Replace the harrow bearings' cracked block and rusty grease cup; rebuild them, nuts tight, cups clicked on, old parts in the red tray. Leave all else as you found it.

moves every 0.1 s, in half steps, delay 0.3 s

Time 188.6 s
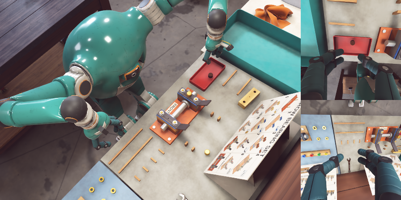C560 R440731348526596505560480578035t500473645i512525646m488525646e358704360 L537767452500600500435500424034t500526645i512475646m488475647e542711526

R503490508505492484500e487528487
R505490509505490484500e491528486
R508490510505488484500e496528482
R511490513505486484500e500526481
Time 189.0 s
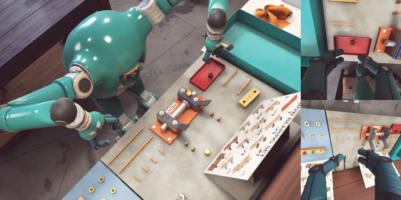C560 R441729349537592510552471580035t500473645i512525646m488525646e355710357 L537767452500600500435500424034t500526645i512475646m488475647e542711526

R514490516504486486500e504526482
R517488520504484486500e510524480
R521486525503482484500e514524478
R522484528501482485500
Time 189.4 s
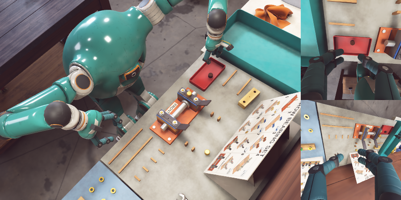C560 R444726352546587517540463584035t500473645i512525646m488525646e354715353 L537767452500600500435500424034t500526645i512475646m488475647e542711526

R523484530500482487500
R524480534500480487500e525514481
R523480539498478488500e528508482
R524480540496476489500e530500484
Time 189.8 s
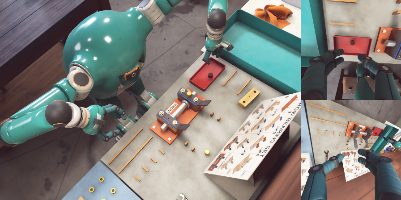C560 R448723358553582524524458588035t500473645i512525646m488525646e358720349 L537767452500600500435500424034t500526645i512475646m488475647e542711526

R531482542492472490500e540494482
R547490541484458491500e565492474
R567502537476444491500e591490470
R579516528472438492500e603490474
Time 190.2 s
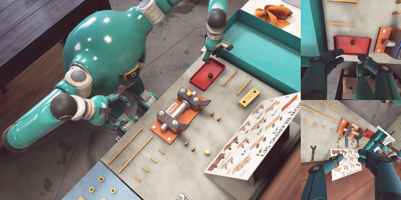C560 R454718367554578531504460592035t500473645i512525646m488525646e365720345 L537767452500600500435500424034t500526645i512475646m488475647e542711526

R581524528470438491500e606492482
R578526533470436491500e608492489
R575528536470438493500e607490498
R573530541473440494500e601490506
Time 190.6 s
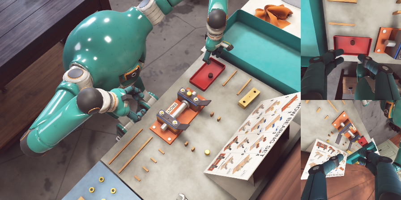C560 R470721374542583537461480590035t500473645i512525646m488525646e386718339 L537767452500600500435500424034t500526645i512475646m488475647e542711526

R568532545473440494500e596488514
R563532549473442496500e592484522
R557532551473444496500e587484528
R553532550475446496500e582490530
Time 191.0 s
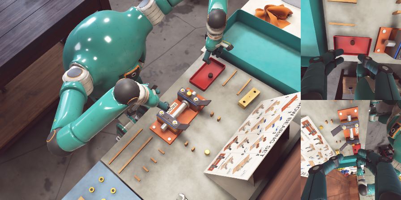C560 R485728383528589536423499564035t500473645i512525646m488525646e409716339 L537767452500600500435500424034t500526645i512475646m488475647e542711526

R548532549476448498500e581494534
R544530549477450499500e574490538
R537530549478454499500e564488540
R533530548481456500500e558490540
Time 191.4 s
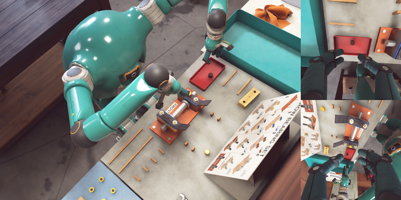C560 R497735393516595527404508526035t500473645i512525646m488525646e428713346 L537767452500600500435500424034t500526645i512475646m488475647e542711526

R529528543482458502500e554492541
R526526540482462502500e547494539
R521524537484466501500e542496537
R517520532485468501500e534496533
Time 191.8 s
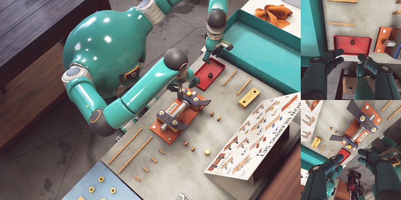C560 R504741403507598517401508491035t500473645i512525646m488525646e441711354 L537767452500600500435500424034t500526645i512475646m488475647e542711526

R516518528488472502500e530494532
R513518525490476501500
R510514522492480501500
R508512518492484501500
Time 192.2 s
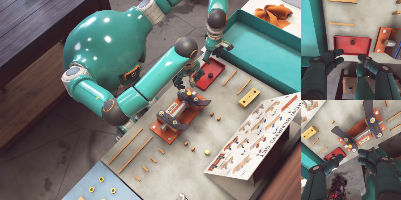C560 R508746410502600507406504467035t500473645i512525646m488525646e449710362 L537767452500600500435500424034t500526645i512475646m488475647e542711526

R506508513494488502500
R503506509496490501500
R502504506
R501502502
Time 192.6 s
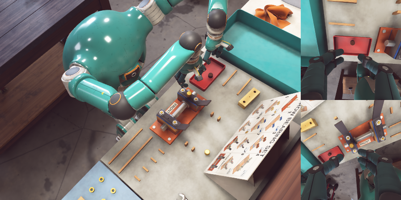C560 R510748414500600501411501455035t500473645i512525646m488525646e454710366 L537767452500600500435500424034t500526645i512475646m488475647e542711526

hold
hold
R500522500
R500544500498500501500
R500560500
